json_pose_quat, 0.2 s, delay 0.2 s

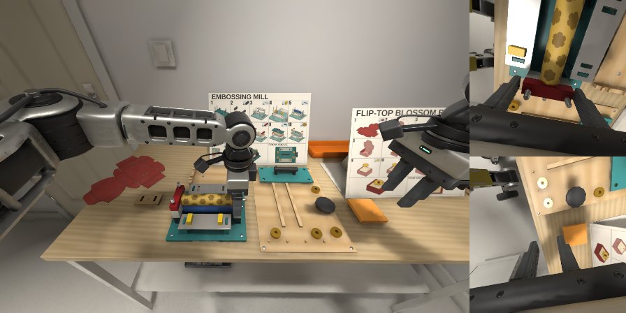R 332 -329 192, 0 0 -100, 100 -1 0, 31. L 409 -7 84, 0 0 -100, 100 -1 0, 87. Base. Head 0 37. Camera 127 0 441, 80 0 -61, 0 -100 0
{"right": {"position": [0.332, -0.329, 0.192], "rotation": [0.001, 0.709, 0.705, 0.002], "gripper": 0.031}, "left": {"position": [0.409, -0.007, 0.084], "rotation": [0.001, 0.709, 0.705, 0.002], "gripper": 0.087}, "base": [0.000, 0.000, 0.000], "head": [-0.001, 0.650]}

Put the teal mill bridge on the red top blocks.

{"right": {"gripper": 0.034}, "left": {"position": [0.407, 0.002, 0.123], "rotation": [0.001, 0.724, 0.689, 0.002]}, "head": [-0.004, 0.651]}
